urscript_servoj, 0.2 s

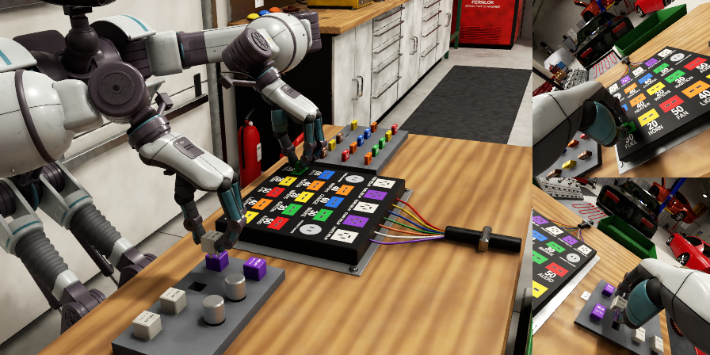R joints 130 65 -82 112 -110 71 -137, 774 -305 96, 3 0 -100, 99 11 3, 23, tips 22 37 153, 34 81 155, 9 81 154. L joints 133 47 -87 127 58 -90 84, 692 106 66, 5 1 -100, -99 -10 -5, 7, tips 22 -46 153, 34 -73 155, 12 -73 155. Torso joints 268. Base. Camera 1290 -915 525, -51 76 -39, 84 54 -4
servoj([2.2684, 1.1425, -1.4232, 1.9517, -1.9237, 1.2336, -2.3937]) # right
rq_move(206) # right
set_thumb([0.022, 0.037, 0.153]) # right
set_index([0.034, 0.081, 0.155]) # right
set_middle([0.009, 0.081, 0.154]) # right
servoj([2.3137, 0.8282, -1.5237, 2.2121, 1.0059, -1.5683, 1.4672]) # left
rq_move(240) # left
set_thumb([0.022, -0.046, 0.153]) # left
set_index([0.034, -0.073, 0.155]) # left
set_middle([0.012, -0.073, 0.155]) # left
set_torso([0.268])
set_base([0.000, 0.000, 0.0000])

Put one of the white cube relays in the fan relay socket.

servoj([2.2677, 1.0354, -1.4254, 1.9388, -1.9644, 1.2750, -2.3068]) # right
rq_move(237) # right
set_thumb([0.024, 0.054, 0.149]) # right
set_index([0.033, 0.074, 0.153]) # right
set_middle([0.009, 0.073, 0.151]) # right
servoj([2.3279, 0.8859, -1.5186, 2.2245, 1.0289, -1.5483, 1.4279]) # left
rq_move(231) # left
set_thumb([0.022, -0.042, 0.152]) # left
set_index([0.034, -0.077, 0.154]) # left
set_middle([0.013, -0.077, 0.154]) # left
set_torso([0.274])
set_base([0.000, 0.000, 0.0002])
